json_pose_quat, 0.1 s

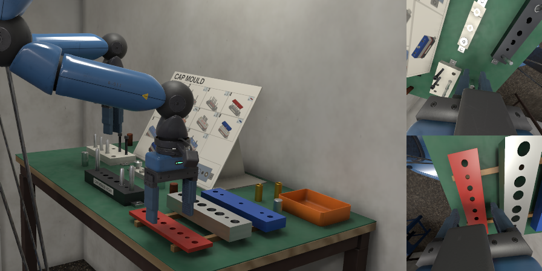R 288 -305 50, 0 0 -100, 100 0 0, 74. L 390 153 124, 0 -1 -100, -96 -29 0, 24. Base. Camera -248 -1121 415, 59 78 -21, 81 -59 4
{"right": {"position": [0.288, -0.305, 0.050], "rotation": [0.000, -0.707, -0.708, 0.000], "gripper": 0.074}, "left": {"position": [0.390, 0.153, 0.124], "rotation": [0.003, 0.804, -0.594, 0.001], "gripper": 0.024}, "base": [0.000, 0.000, 0.000]}

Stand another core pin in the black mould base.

{"left": {"position": [0.410, 0.204, 0.122], "rotation": [-0.001, 0.794, -0.608, -0.001]}}
